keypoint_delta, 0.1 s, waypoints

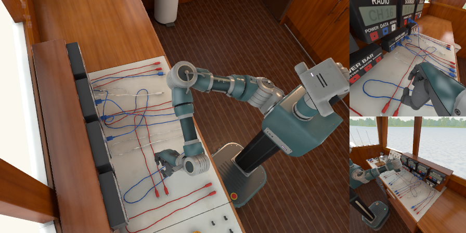R 24 1043 291, -33 90 -27, -49 9 87, 11, tips 18 28 107, 18 66 108, 6 43 74, -10 40 66, -21 39 60. Base. Camera 1985, 7 89 46, 100 -8 0

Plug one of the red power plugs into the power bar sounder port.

R482524509594488464567495430t500500500i500500500m500500500r500500500l500500500 B500500500
